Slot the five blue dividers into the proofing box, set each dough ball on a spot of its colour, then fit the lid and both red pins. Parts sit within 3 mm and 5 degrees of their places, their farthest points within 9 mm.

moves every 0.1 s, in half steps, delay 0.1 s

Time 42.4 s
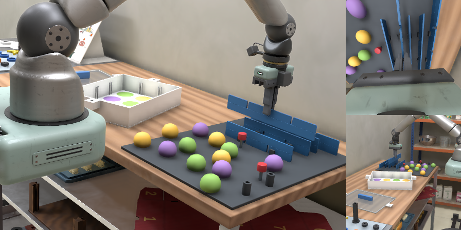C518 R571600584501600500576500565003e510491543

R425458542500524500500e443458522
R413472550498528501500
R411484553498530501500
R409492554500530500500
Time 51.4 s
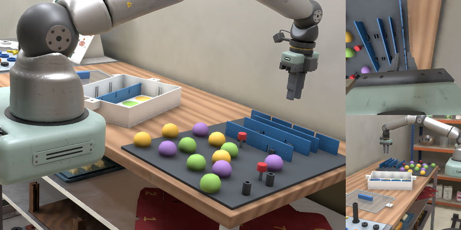C518 R592594598500600500575500566020e519513550

R503516501
R500510500
hold
R498502501
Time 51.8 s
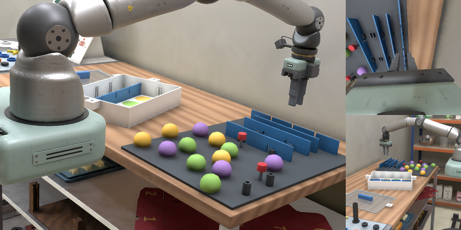C518 R593598598500600500575500566020e520517550

hold
hold
hold
R500512500
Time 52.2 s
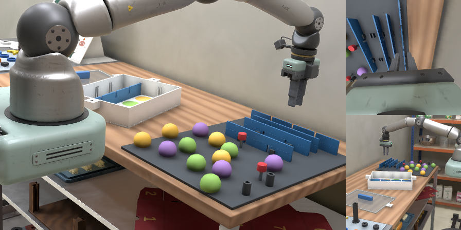C518 R593598598500600500575500566020e520516550

R500524500
R500542500
R500552500
R500552500
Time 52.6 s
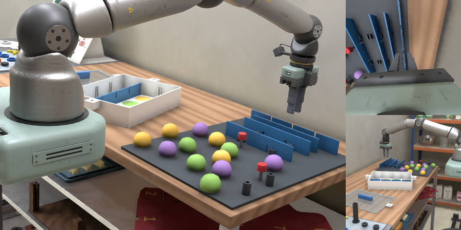C518 R593605598500600500575500566020e520519551

R500548500
R500538500
R500530500
R500514500
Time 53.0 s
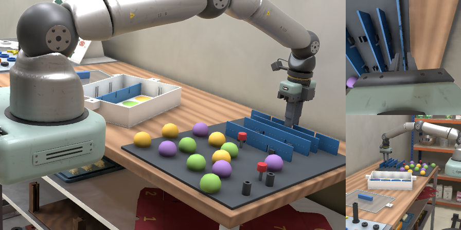C518 R593614598500600500575500566020e521525551

R500504500
hold
R500500500500500500480
hold
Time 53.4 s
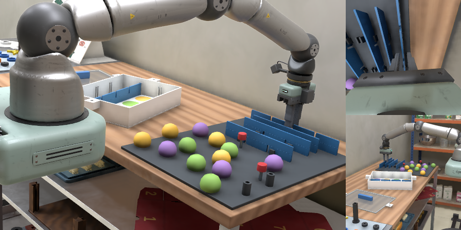C518 R593616598500600500575500566018e522526552

hold
hold
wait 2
R500488500
R500474500
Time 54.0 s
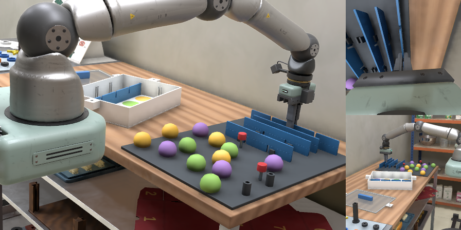C518 R593615598500600500575500566003e522526552

R500448500
R497430502
R485424506500504500500
R465430512500510500500
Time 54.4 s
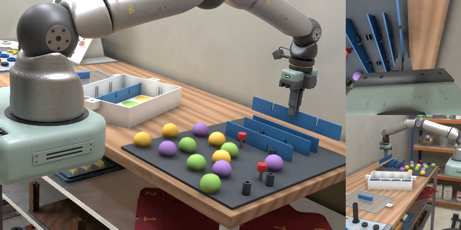C518 R592603598500600500575500566003e520520551

R438444521499518498500
R415458530499526498500
R402474535498530501500e436428526
R400484536498532501500
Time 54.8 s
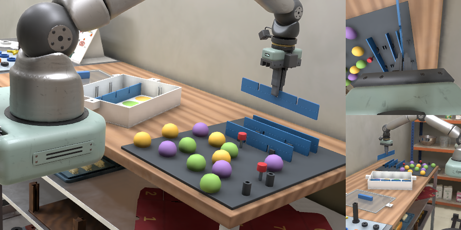C518 R577592604501600500585499553003e511502552

R400492536498532501500
R399496534498532501500
R398498535500532500500
R396500536500532500500
